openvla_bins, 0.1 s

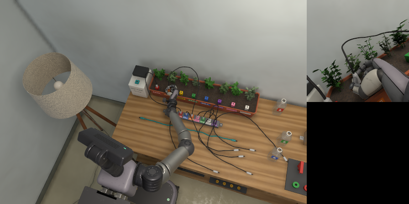R 102 -105 1745, -51 -63 59, 82 -56 10, 3, tips 15 27 91, 16 48 91, 6 37 53, -8 36 47. Base. Camera 2460, -15 -44 -89

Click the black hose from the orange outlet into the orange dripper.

128 129 129 131 129 127 0 128 128 128 128 128 128 128 128 128 128 128 128 128 128 128
